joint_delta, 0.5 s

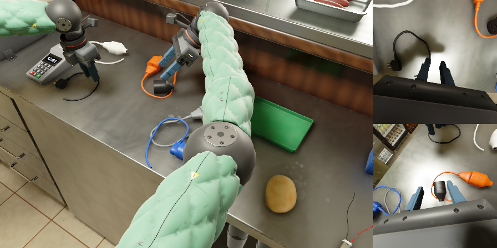R joints 89 1 -92 36 -47 92 83, 960 154 94, -45 50 -74, 75 67 0, 58. L joints 94 55 -96 99 -93 78 38, 838 340 72, 15 -5 -99, -11 -99 3, 25. Torso joints 646. Camera 321 -343 698, 58 38 -72, 55 -84 0

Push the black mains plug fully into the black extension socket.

R485501498505496461522500 L505536484432542565507500
